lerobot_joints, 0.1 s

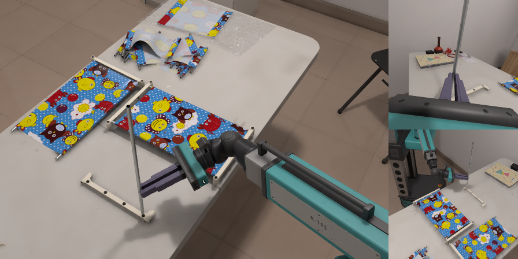R joints 66 74 53 78 -75 -103, 525 -451 136, 94 20 -26, 21 -98 0, 8. Torso joints 583. Camera 560 228 1119, -16 -65 -74, -98 22 2
{"j1.pos": 66.2, "j2.pos": 74.2, "j3.pos": 53.1, "j4.pos": 78.2, "j5.pos": -74.9, "j6.pos": -102.6, "grip.pos": 7, "t1.pos": 582.6}

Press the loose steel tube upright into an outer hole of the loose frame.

{"j1.pos": 66.1, "j2.pos": 73.6, "j3.pos": 53.6, "j4.pos": 78.4, "j5.pos": -74.7, "j6.pos": -103.1, "grip.pos": 0, "t1.pos": 582.6}
